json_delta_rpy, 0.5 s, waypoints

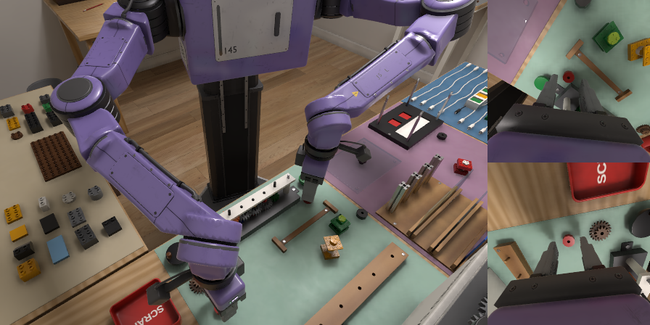R 620 -232 843, 0 0 -100, -94 -33 0, 44. L 438 43 851, 0 0 -100, 76 -65 0, 43. Base. Camera 829 -254 1404, -67 22 -71, 31 95 0

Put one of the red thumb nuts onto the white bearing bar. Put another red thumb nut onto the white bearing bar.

{"right": {"position": {"x": 0.3, "y": -0.6, "z": -26.1}, "rotation": {"roll": 0.0, "pitch": -0.1, "yaw": 0.0}}, "left": {"position": {"x": -0.7, "y": 0.4, "z": -33.4}, "rotation": {"roll": -0.1, "pitch": 0.0, "yaw": 0.2}}}
